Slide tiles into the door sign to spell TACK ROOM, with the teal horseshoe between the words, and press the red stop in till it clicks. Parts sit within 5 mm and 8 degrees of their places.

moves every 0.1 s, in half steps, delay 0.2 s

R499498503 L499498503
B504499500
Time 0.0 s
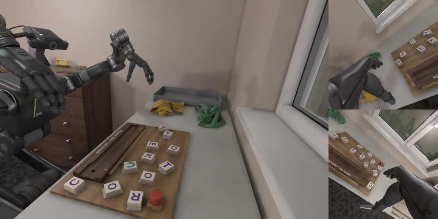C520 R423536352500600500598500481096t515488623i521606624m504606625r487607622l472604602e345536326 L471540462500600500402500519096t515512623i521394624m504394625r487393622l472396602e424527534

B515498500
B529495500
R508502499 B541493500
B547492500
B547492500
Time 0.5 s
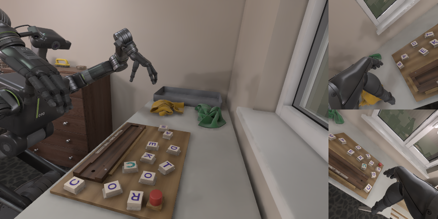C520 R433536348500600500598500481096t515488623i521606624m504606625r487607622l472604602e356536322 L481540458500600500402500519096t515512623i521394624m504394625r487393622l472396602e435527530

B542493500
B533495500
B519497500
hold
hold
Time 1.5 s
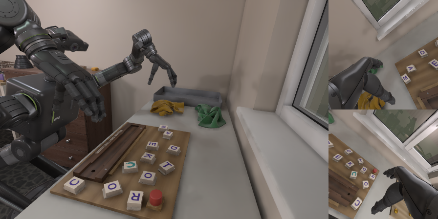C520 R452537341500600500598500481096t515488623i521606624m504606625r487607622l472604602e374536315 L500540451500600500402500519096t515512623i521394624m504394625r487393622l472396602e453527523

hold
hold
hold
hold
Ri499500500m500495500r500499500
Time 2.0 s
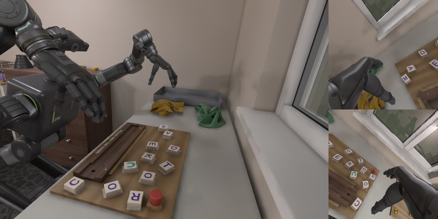C520 R452536341500600500598500481096t515488623i521606624m504606625r487607622l472604602e374536315 L500540451500600500402500519096t515512623i521394624m504394625r487393622l472396602e453527523

Ri497500500m500471496r500482501l500495503
Ri495500500m501447477r501452490l503467506
Ri495500500m502447460r502438461l507440489
Rm502469456r502456449l507443460
Rm501489471l502471455
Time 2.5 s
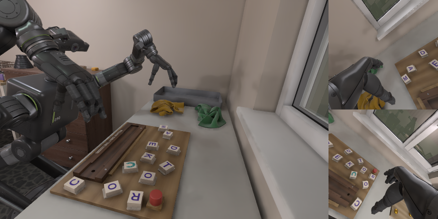C520 R452536341500600500598500481077t515488623i516605624m505554603r488557609l476569608e374536315 L500540451500600500402500519096t515512623i521394624m504394625r487393622l472396602e453527523

Rr501498481
Rl501501489
Rm500500499r500500495l501500495
hold
R500498506502500499500r500500499l500500499
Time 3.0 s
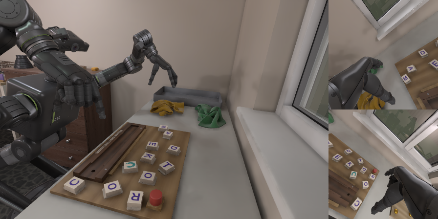C520 R452536341500600500598500481072t515488623i515605624m506543574r490540567l479539561e374536315 L500540451500600500402500519096t515512623i521394624m504394625r487393622l472396602e453527523

R502500512506498500500
R504504520511498501500
R507506527516498499500
R510508537523498499500
R512508542528496501500
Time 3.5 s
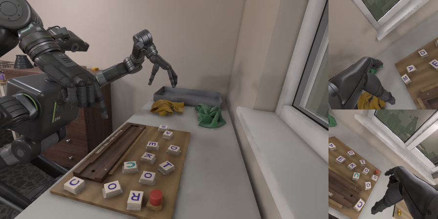C520 R453537345500600508598502482072t515488623i515605624m506543574r490540566l479539560e375536315 L500540451500600500402500519096t515512623i521394624m504394625r487393622l472396602e453527523

R512508551534496501500
R513508559539498502500
R510504564546498504500
R510500568553498508500
R509494571560500510500
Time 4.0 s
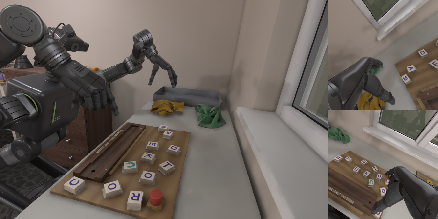C520 R457540359497592538599509486072t515488623i515605624m506543574r490540566l479539560e377539314 L500540451500600500402500519096t515512623i521394624m504394625r487393622l472396602e453527523

R507486573566502514500e520532496
R505478572569504519500
R505470568575506524500
R506458557581506528500
R511448545585508535500
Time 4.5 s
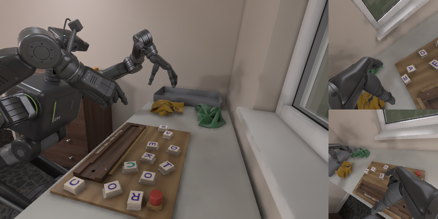C520 R459535379488554584596529495072t515488623i515605624m506543574r490540566l479539560e380546314 L500540451500600500402500519096t515512623i521394624m504394625r487393622l472396602e453526523

R514440531590510544500e510540497
R521438512594510549500e510544497
R529438493598508556500e508546498
R541440470601508564500e506544498
R550448448602506568500e506544500
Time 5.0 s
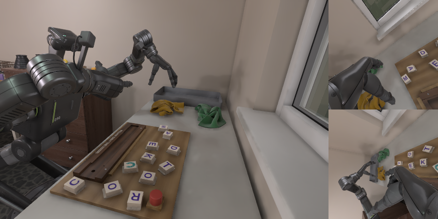C520 R464517385491470595577558525072t515488623i515605624m506543574r490540566l479539560e382556313 L500540451500600500402500519096t515512623i521394624m504394625r487393622l472396602e453527523

R560466426606506573500e500546500
R570488405610504578500e496546499
R576516391611500582500e494546500
R583536393610498580500
R590544416605498575500
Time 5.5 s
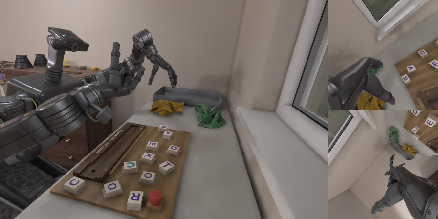C520 R482509362539414532539547579072t515488623i515605624m506543574r490540566l479539560e381567312 L500540451500600500402500519096t515512623i521394624m504394625r487393622l472396602e453527523

R600544452594496568500e543516515
R604548491582494564500e559502521
R604560523575492568500e567494524
R595578547568490572500
R584592571564486580500e569482532
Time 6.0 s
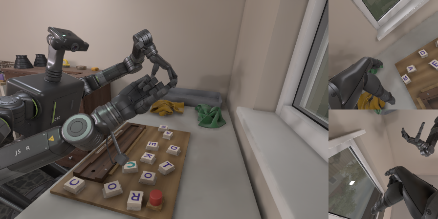C520 R510524348585454475522490597072t515488623i515605624m506543574r490540566l479539560e392570316 L500540451500600500402500519096t515512623i521394624m504394625r487393622l472396602e453527523

R568604591565484588500e568470534
R548604596563488591500e564460534
R528592579557498582500e552458531
R513574559549510572500e541456529
R501562548547518567500e537454528
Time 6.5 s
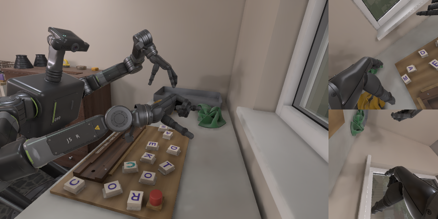C520 R527554368590539481536457583072t515488623i515605624m506543574r490540566l479539560e407564324 L501540451500600500402500519096t515512623i521394624m504394625r487393622l472396602e453527523

R493556538543526562500e532458527
R490550528541532560500e530458528
R487540523535536556500e529456530
R484532516531542549500e525456530
R480524511527546544500e523456530
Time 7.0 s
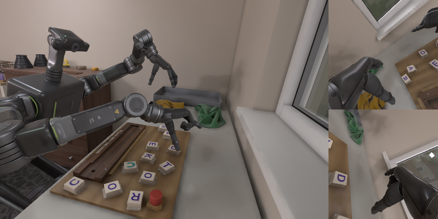C520 R525571377551585489576462552072t515488623i515605624m506543574r490540566l479539560e415552331 L500540451500600500402500519096t515512623i521394624m504394625r487393622l472396602e453527523

R480518502523548539500e521456531
R480512496519550534500e518462530
R479506492518554530500e514460529
R478502490514554525500e514464529
R480496485511552520500e509460529
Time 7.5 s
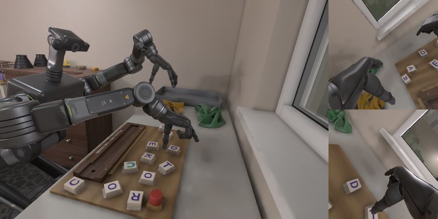C520 R518577377515599495599485506072t515488623i515605624m506543574r490540566l479539560e419541338 L500540451500600500402500519096t515512623i521394624m504394625r487393622l472396602e453526523

R480492483509550514500e509462527
R482488483506550511500e509468527
R482484483505548509500e506474525
R482484483502544508500e506474525
R484484482501540504500e505478522
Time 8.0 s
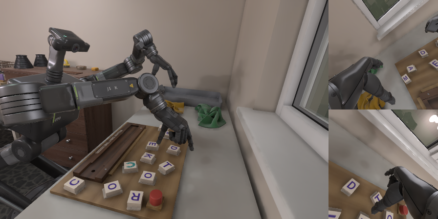C520 R513575373501600499592499461072t515488623i515605624m506543574r490540566l479539560e420532344 L500540451500600500402500519096t515512623i521394624m504394625r487393622l472396602e453526523

R486484483501536502500e502478520
R487484485500532500500 L498498501
R487484487500528500500
R488486489498524501500
R491488490498518501500e504492513
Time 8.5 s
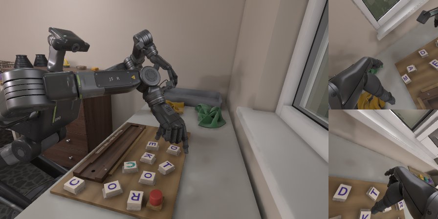C520 R510571369500600501575501434072t515488623i515605624m506543574r490540566l479539560e420527348 L500540451500600500402500519096t515512623i521394624m504394625r487393622l472396602e453526523

R492490494499514498500e501490510
R494492496499508498500e502494508
Re502496506
hold
R496498501500500500500
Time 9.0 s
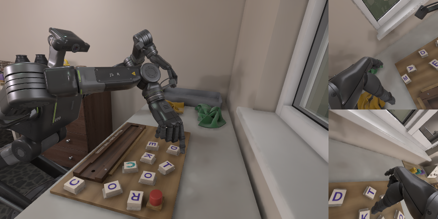C520 R509570367500600500567500426072t515488623i515605624m506543574r490540566l479539560e420524349 L500540451500600500402500519096t515512623i521394624m504394625r487393622l472396602e453527523

hold
R498498501
Rt500501500i500495501
R498506501t500506502i500488502 L492498509
R498520501t500512501i500484501 L486498521
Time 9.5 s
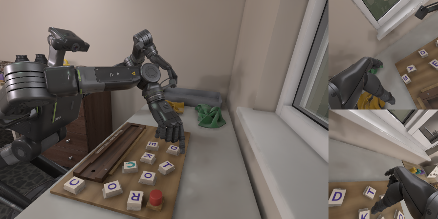C520 R509570367500600500567500426071t515488623i515604624m506543574r490540566l479539560e420524349 L500540451500600500402500519096t515512623i521394624m504394625r487393622l472396602e453526523

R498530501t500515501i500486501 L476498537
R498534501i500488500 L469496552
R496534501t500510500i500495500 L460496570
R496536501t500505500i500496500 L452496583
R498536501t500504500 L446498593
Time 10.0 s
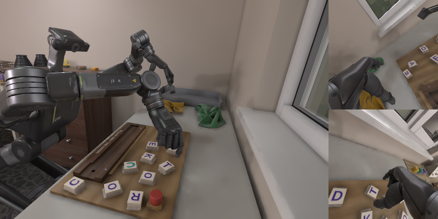C520 R509578367500600500567500426043t515505625i515583626m506543574r490540566l479539560e421527348 L494540462500600500402500519096t515512623i521394624m504394625r487393622l472396602e450529534

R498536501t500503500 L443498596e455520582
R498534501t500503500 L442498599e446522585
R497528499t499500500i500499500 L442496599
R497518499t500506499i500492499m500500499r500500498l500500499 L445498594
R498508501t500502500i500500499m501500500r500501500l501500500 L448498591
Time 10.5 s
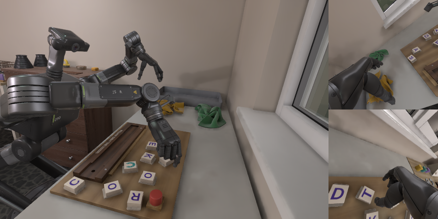C520 R509587367500600500567500426037t515510625i515582626m506543574r490540566l479539560e422531346 L480540487500600500402500519096t515512623i521394624m504394625r487393622l472396602e437535556

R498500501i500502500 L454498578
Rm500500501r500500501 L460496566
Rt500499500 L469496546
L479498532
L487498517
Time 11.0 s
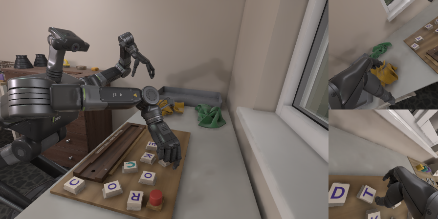C520 R508588368500600500567500426035t515512625i515582625m506543575r490540566l479539560e422532346 L469540506500600500402500519096t515512623i521394624m504394625r487393622l472396602e425542568

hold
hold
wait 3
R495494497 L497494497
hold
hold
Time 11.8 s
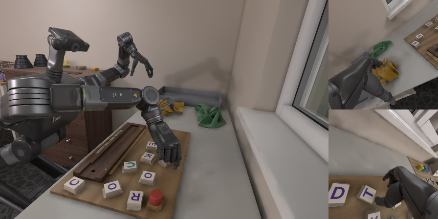C520 R508588368500600500567500426036t515512624i515582625m506543575r490540566l479539560e422532346 L468540509500600500402500519096t515512623i521394624m504394625r487393622l472396602e424542569

hold
R499492509
R498486520500498500500
R499488536500496500500e509490520
R499496547500494500500e514494525
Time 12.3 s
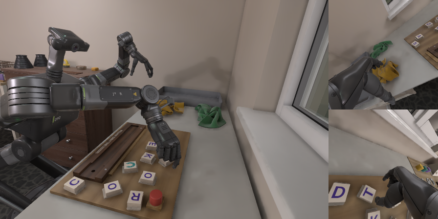C520 R508586369500600500568500427036t515512624i515582625m506543575r490540566l479539560e422531347 L468540508500600500402500519096t515512623i521394624m504394625r487393622l472396602e424542569

R499504540500494500500e513498521
R498512526
hold
hold
hold
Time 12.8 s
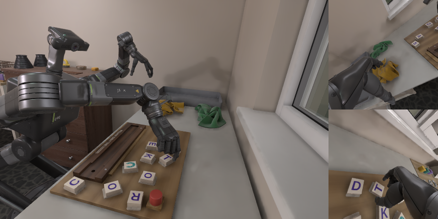C520 R508588378500600500570500429036t515512624i515582625m506543575r490540566l479539560e425530351 L468540508500600500402500519096t515512623i521394624m504394625r487393622l472396602e423542569

hold
hold
R498518501t500506500i500494500
R499536498t500511500i500489500
R499530498t500512500i500488500 L497498499
Rt500503500i500499500
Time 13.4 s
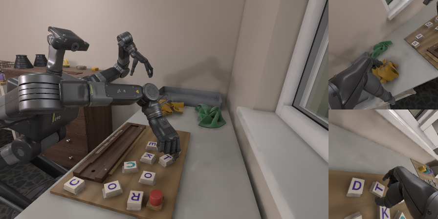C520 R508590378500600500570500429032t515514625i515579626m506543575r490540566l479539560e425532351 L468540508500600500402500519096t515512623i521394624m504394625r487393622l472396602e423542569

Rt501510498i501489498m500500498r500500499l500500499
Rt502525493i503474492m500500497r500500497l500500497
Rt504538485i506461483m500500497
R497496499t504538484m500500497r500500497l501500497
R497480499t503536486i506465485m500500497r500500497l501500497
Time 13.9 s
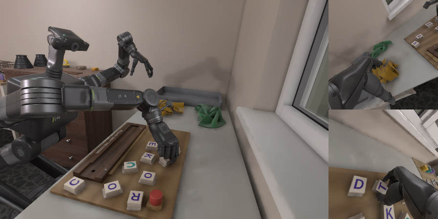C520 R509593378500600500570500429017t515524624i515569625m506543572r490540564l479539558e426533351 L468540509500600500402500519096t515512623i521394624m504394625r487393622l472396602e423542569

R493462498502502499500t503533488i505467487m500500497r500500497
R474444492502514499500t503529490i504471489m500500497r500500497l500500498
R450442483500528500500t503524492i503475491m500500497r500500497l500500498e478462497
R424456474500540500500t503520494i502479493m500500497l500500498
R405480468501548502500t502518496i502481495m500500497r500501498l500501498
